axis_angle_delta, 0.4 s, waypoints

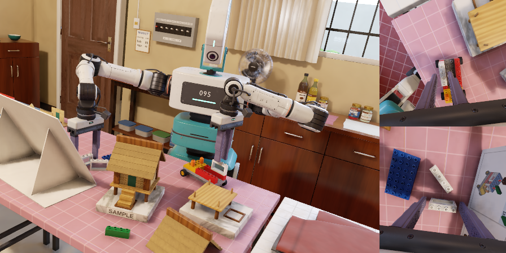R 468 -356 824, 0 0 -100, 95 -31 0, 84. L 372 131 911, 0 0 -100, 86 -51 0, 27. Base. Camera 1474 228 1371, -93 -19 -31, -24 96 13

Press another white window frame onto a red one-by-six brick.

right position: 0.0 0.0 0.0; gripper: 4.4
left position: 0.0 1.8 1.0; rotation: 0.42 0.89 0.19 0.1
base: 0.0 0.0 0.0
